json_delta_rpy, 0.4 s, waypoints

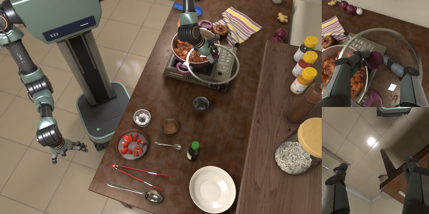R 526 -237 831, 0 0 -100, 0 100 0, 126, tips 0 -75 146, 12 74 147, -12 74 147. L 458 566 1023, 13 60 -79, 92 -36 -12, 28, tips 0 24 144, 12 -20 147, -12 -23 145. Camera 1066 5 1938, -45 20 -87, 44 90 -3

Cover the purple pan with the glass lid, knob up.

{"right": {"position": {"x": -0.1, "y": -0.3, "z": 0.3}, "rotation": {"roll": 0.1, "pitch": -0.1, "yaw": 0.0}}, "left": {"position": {"x": -63.9, "y": 4.0, "z": 3.4}, "rotation": {"roll": 3.4, "pitch": -0.7, "yaw": 25.3}, "grip": 0.10, "thumb": {"thumb_x": 0.0, "thumb_y": -31.0, "thumb_z": -14.8}, "index": {"index_x": 0.0, "index_y": 26.2, "index_z": -10.5}, "middle": {"middle_x": 0.0, "middle_y": 23.8, "middle_z": -9.8}}}
